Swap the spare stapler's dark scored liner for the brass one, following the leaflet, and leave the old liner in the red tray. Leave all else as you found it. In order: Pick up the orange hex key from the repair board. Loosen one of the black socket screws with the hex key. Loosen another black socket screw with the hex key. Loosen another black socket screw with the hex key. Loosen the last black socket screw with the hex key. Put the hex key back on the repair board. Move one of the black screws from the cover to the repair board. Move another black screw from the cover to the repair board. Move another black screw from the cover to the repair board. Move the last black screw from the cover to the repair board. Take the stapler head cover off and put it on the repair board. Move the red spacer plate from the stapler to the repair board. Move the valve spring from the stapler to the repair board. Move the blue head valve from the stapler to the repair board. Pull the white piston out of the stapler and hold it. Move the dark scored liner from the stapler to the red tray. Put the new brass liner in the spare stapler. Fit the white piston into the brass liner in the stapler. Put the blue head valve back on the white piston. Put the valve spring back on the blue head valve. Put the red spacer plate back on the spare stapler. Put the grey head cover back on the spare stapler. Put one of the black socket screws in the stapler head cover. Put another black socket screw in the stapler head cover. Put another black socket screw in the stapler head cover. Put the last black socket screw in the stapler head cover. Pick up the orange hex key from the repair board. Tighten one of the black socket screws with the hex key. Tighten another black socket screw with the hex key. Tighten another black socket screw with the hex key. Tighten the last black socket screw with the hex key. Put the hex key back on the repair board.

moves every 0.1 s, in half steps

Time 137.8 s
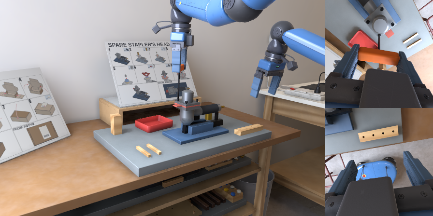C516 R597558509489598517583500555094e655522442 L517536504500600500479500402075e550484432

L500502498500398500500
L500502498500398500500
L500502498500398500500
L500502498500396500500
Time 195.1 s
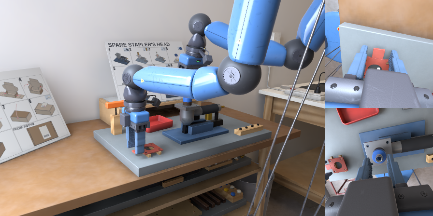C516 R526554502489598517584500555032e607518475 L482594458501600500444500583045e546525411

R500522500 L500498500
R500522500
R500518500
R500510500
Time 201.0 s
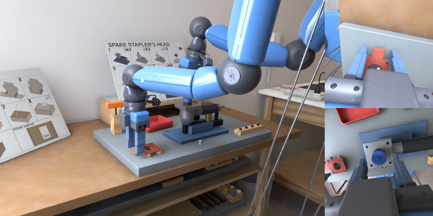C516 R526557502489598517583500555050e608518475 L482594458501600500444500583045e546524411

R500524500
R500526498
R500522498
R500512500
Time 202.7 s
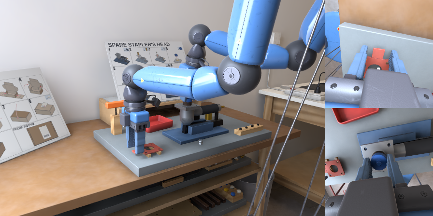C516 R526563502489598517583500555032e609518475 L482594458501600500444500583045e546524411

hold
R500486500 L511484511500508502500
R502472500 L522466522500516502500
R509468509 L529462527500524504500
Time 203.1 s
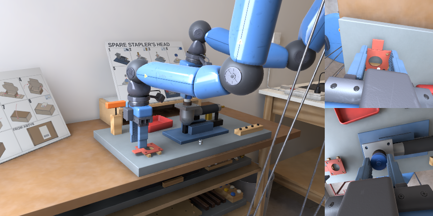C516 R526559502489598517583500556032e609518475 L485589461499600500451499587045e547525411

R518474520 L529464529500532504500
R534492541 L527466531500534504500
R550510557 L529466531500534504500
R557526566 L529466531500534504500
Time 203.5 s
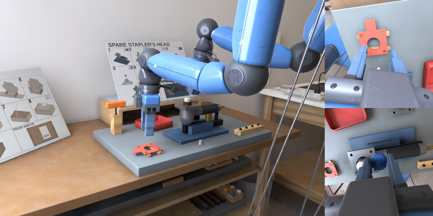C516 R535558513489598516583500555032e613520477 L491581468496600501476498597045e549525410

R562538570 L529468531500534504500
R560544570 L529468531502536504500
R557548566 L529468531502536504497
R557552564 L529468531501534506500
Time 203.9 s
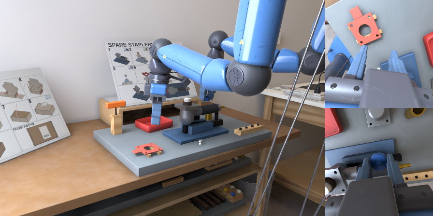C516 R548569528489598516583501555032e622522479 L498574475492600504504496600045e551525410

R557554564 L530468533501534506500
R555556565 L532468533502534504500
R555558563 L532468533502534504500
R552562559 L532470533500534504500
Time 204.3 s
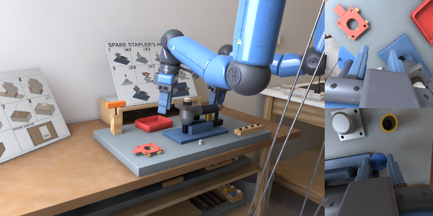C516 R560582543489598516583501555032e627523480 L505567483490599507530496595042e551525410

R546564553 L532472533500534504500
R534558541 L532472533500534504500
R523548526 L532472535500534504500
R509538511 L532472535502534504500
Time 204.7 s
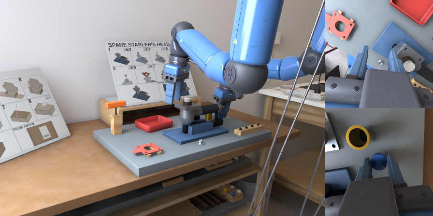C516 R567595551489598516583500555032e627522483 L512561491489599511554497584042e550525413

R500526502 L534474535502534504500
R500512498 L534478535500536504500
L536480536500534504500
R500500500 L536486536500534504500
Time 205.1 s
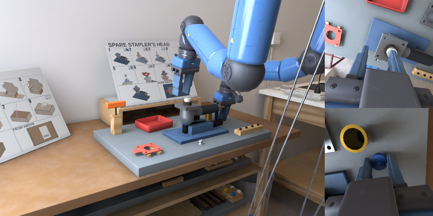C516 R567597550489598517583500555032e627522484 L520556499489598514575499566042e550524417

L534496535500532504500
L525512528502520502500
R500500500500500500518 L516522514502510502500
L507516505
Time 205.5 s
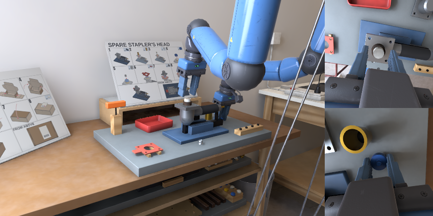C516 R567597551489598517583500555032e627522484 L525559504489598516584501555042e550524419

hold
hold
hold
hold
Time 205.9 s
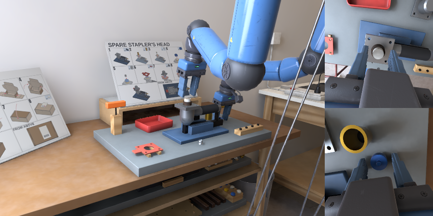C516 R567597551489598517583500555050e627522484 L525559504489598517583500555042e550524419

hold
hold
R500496500
R500482500
R500472500
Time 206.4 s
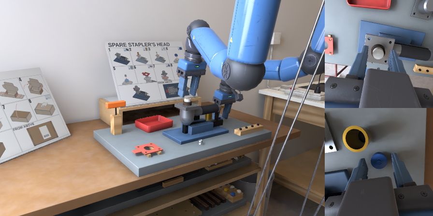C516 R567595551489598517583500555050e627522483 L525559504489598517583500555042e550524419

R500480500
hold
R500498500
hold
L500502500
L500516500
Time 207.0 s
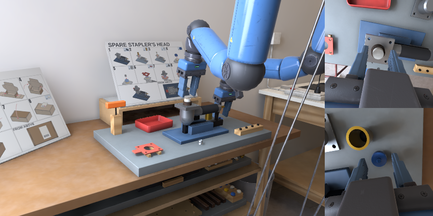C516 R567593551489598517583500555050e628522483 L525559504489598517583500555042e550524419

L500528500
L500520502
hold
hold
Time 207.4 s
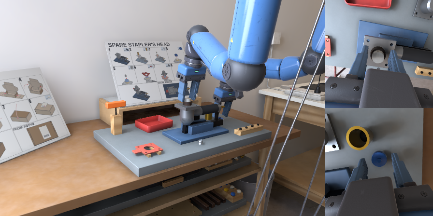C516 R567593551489598517583500555050e628522483 L525563504489598517583500555042e551524419

L502498500500500498460
L502498498500500498460
L500500500500500500460
L500500500
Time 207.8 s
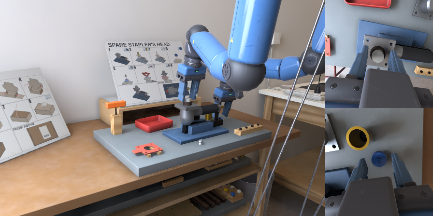C516 R567593551489598517583500555050e628522483 L525563504489598517583500555042e551524419

hold
hold
hold
hold
hold
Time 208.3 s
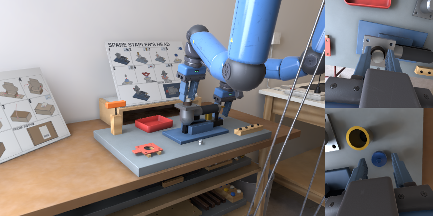C516 R567593551489598517583500555050e628522483 L525563504489598517583500555024e551524419

L500500500500500500469
hold
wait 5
L500484500
R498496498 L500466500
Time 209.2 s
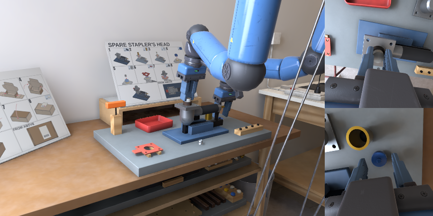C516 R567593551489598517583500555050e628522483 L525562504489598517583500555023e550524419

R489478487 L500456500
R477456472 L500450498
R465444455 L500448498
R454438445 L498450496
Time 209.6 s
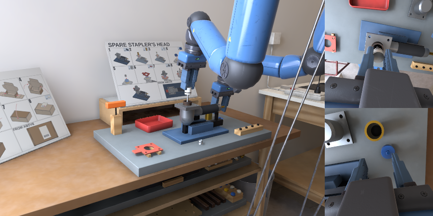C516 R562585545489598517583500555050e628523481 L525551504489598517583500555023e550523422

R447438439 L488460485
R445442435 L477474470
R443446434 L458488448
R443446434 L444496429
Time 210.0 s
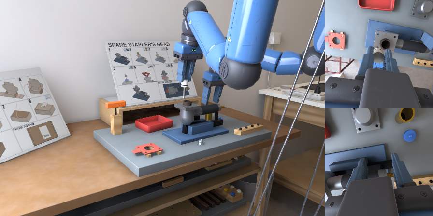C516 R550571531489598517583500555050e624523478 L520545497489598517583500555023e549524420

R440448432 L439502420
R440452430 L437506420
R440458430 L437510420
R438464430 L437510420
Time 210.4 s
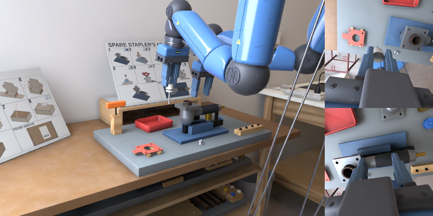C516 R537561515489598517583500555050e616521477 L506546479490598517583499555023e551525410

R443480436 L437512420
R454496445 L438514424
R470514463 L447514435
R484524484500500500500 L460510450
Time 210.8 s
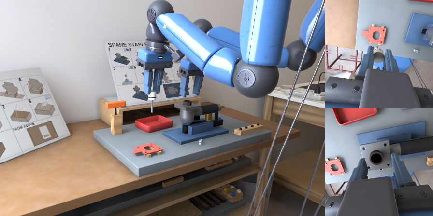C516 R526559503489598517583500555050e609518475 L492549463490598517583499555023e554525406

R495518494 L479506474
hold
hold
hold
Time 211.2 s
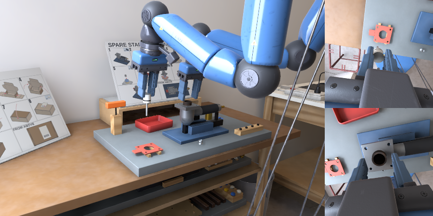C516 R526562502489598517583500555050e609518475 L490550459489598517583500555023e554525405

R500516500
R500530500500500500460
R500522500500500500460
R500508500500500500460
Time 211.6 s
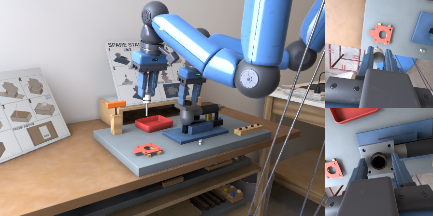C516 R526566502489598517583500555049e609519475 L490550459489598517583500555023e554525405

hold
R502498500500500500465
hold
R500498500
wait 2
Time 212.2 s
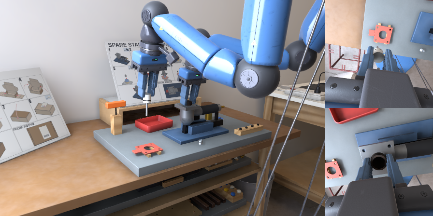C516 R526566502489598517583500555031e610519475 L490550460489598517583500555023e554525405

hold
hold
R500486500
R500472500
R500462500
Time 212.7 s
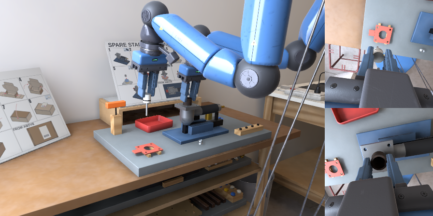C516 R526562502489598517583500555031e609518475 L490550460489598517583500555023e554525405

R500458500
R500456500
R500458502
R491464511500498500500
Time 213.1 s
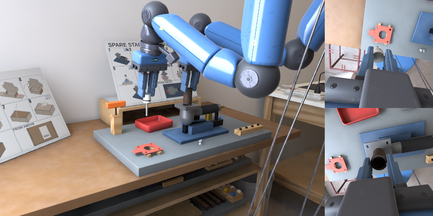C516 R525553503489598517583500556031e607518475 L490550460489598517583500555023e554525405

R478472522500496500500
R462486542500490500500
R446500560500484500500
R439518567500484500500
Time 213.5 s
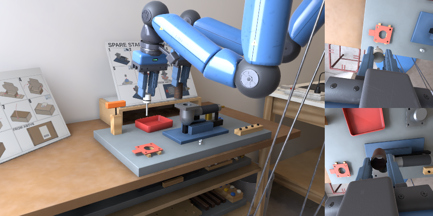C516 R516552513488598515578499563031e599513480 L490550459489598517583500555023e554525405

R441536567500482500500
R448552560500482502500
R455564549500482502500
R467574534502482502500 L502498498
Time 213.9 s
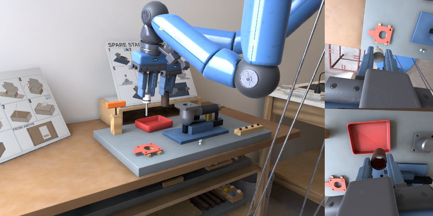C516 R504565526487598514569499573031e588504488 L490550460489598517583500555023e554525405

R480574522502484502500
R491558511500490502500
R496540502
R500520498500498500500
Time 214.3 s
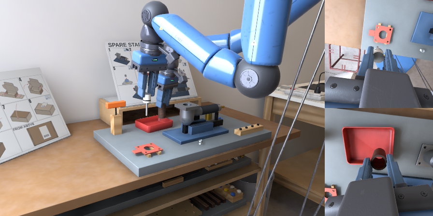C516 R503577528485598513564500577031e583499491 L490550459489598517583500555023e554525405

hold
hold
hold
R502518500
R500536500
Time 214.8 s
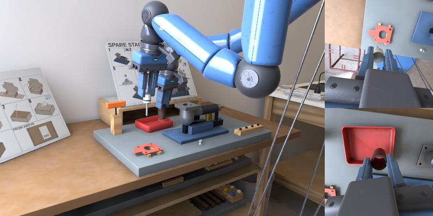C516 R503578528485598513564499577031e582498492 L490550459489598517583500555023e554525405

R500538500
R498532500500500500519
R500518500
hold
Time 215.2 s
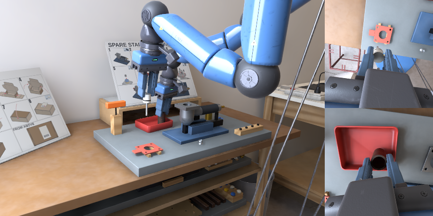C516 R502585528485598513564499577031e578493494 L490550459489598517583500555023e554525405

hold
hold
hold
hold
hold
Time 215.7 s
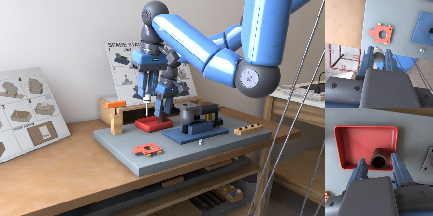C516 R502585528485598513564499577050e578493493 L490550459489598517583500555023e554525405

R500486500
R502472500
R515472506
R532474517500504500500
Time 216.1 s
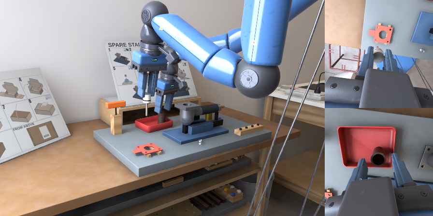C516 R504581529485598513564499577050e582498492 L490550459489598517583500555023e554525405

R553480529500508500500
R571486541500512500500
R581492548500514500500
R585496547500514500500
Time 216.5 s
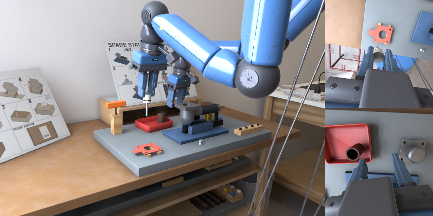C516 R518577537486598514570500572050e596509492 L490550459489598517583500555023e554525405

R585500547500514500500
R583502547500514500500
R583504547500514500500
R583508547500514500500
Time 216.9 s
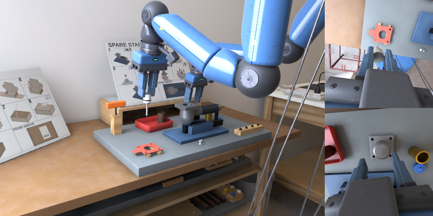C516 R537577548487598515577500564050e609515492 L490550459489598517583500555023e554525405

R581510546500514498500
R577512544502514498500
R560516534502510500500
R541518522500506500500
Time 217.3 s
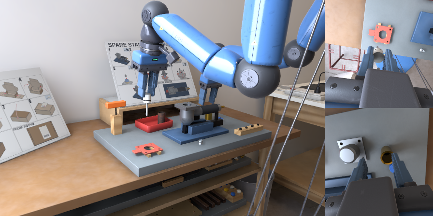C516 R553580557489598517583500556050e617518492 L490550459489598517583500555023e554525405

R519510512
hold
R500500500
hold
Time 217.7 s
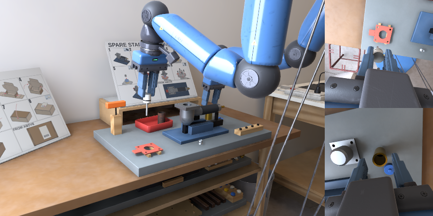C516 R556582559489598516583500555050e618518492 L490550459489598517583500555023e554525405

R500502500
R502516500
R504530500
R504522498
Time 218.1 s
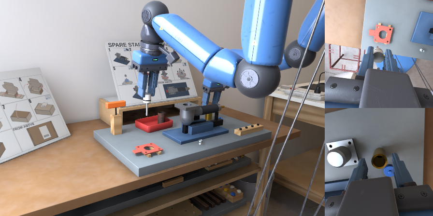C516 R556585559489598516583500555050e618518492 L490550459489598517583500555023e554525405

R500506500
hold
R500498500500500500460
R500498500500500500460
R500500500500500500460
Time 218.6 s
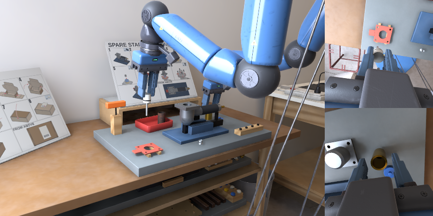C516 R556586559489598516583500555050e618518492 L490550459489598517583500555023e554525405

hold
hold
R500498500500500500460
hold
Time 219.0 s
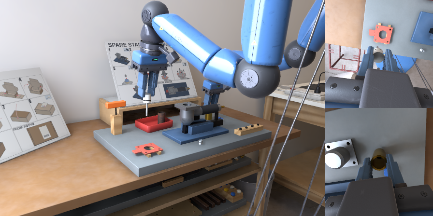C516 R556586559489598516583500555031e618518492 L490550459489598517583500555023e554525405

hold
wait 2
R500490498
R500478496
R492458483500500502500
